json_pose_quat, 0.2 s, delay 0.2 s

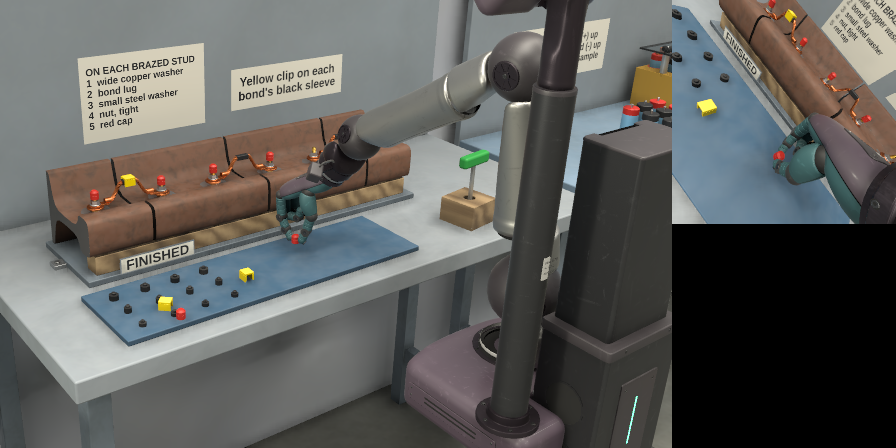R 486 132 844, 0 0 -100, 93 38 0, 3, tips 15 34 124, 16 60 125, 6 44 71, -9 41 63, -21 39 57. Base. Camera -712 1003 1539, 71 -57 -41, -61 -79 4
{"arm": {"position": [0.486, 0.132, 0.844], "rotation": [0.000, -0.558, -0.830, 0.001], "gripper": 0.003, "thumb": [0.015, 0.034, 0.124], "index": [0.016, 0.060, 0.125], "middle": [0.006, 0.044, 0.071], "ring": [-0.009, 0.041, 0.063], "little": [-0.021, 0.039, 0.057]}, "base": [0.000, 0.000, 0.000]}

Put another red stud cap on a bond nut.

{"arm": {"position": [0.527, 0.093, 0.919], "rotation": [0.000, -0.542, -0.840, 0.002], "gripper": 0.000, "thumb": [0.016, 0.040, 0.123], "index": [0.017, 0.055, 0.124], "middle": [0.007, 0.044, 0.068], "ring": [-0.010, 0.042, 0.060], "little": [-0.021, 0.040, 0.055]}}
